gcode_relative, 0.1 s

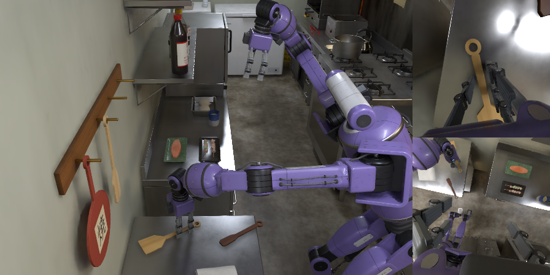R 465 -255 581, 20 1 -98, 0 -100 -1, 128. L 744 24 21, 0 0 -100, -52 86 0, 33. Camera 643 1163 1132, 0 -86 -51, -100 0 -1

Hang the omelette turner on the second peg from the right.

T2 G91 G1 X0.0 Y0.0 Z0.0 A0.0 B0.0 C0.0 S0.0
